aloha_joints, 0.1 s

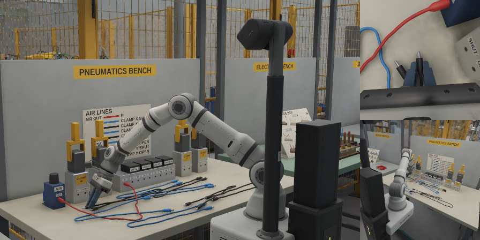R joints -28 50 82 41 35 -82, 636 406 15, 10 48 -87, 98 -20 0, 12. Torso joints 479. Base. Camera -955 1321 633, 74 -65 -15, -66 -75 0
[-0.493, 0.868, 1.436, 0.719, 0.616, -1.430, 0.11, 0.479, 0.000, 0.000, 0.000]

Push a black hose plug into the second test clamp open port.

[-0.492, 0.838, 1.451, 0.704, 0.618, -1.398, 0.00, 0.479, 0.000, 0.000, 0.000]
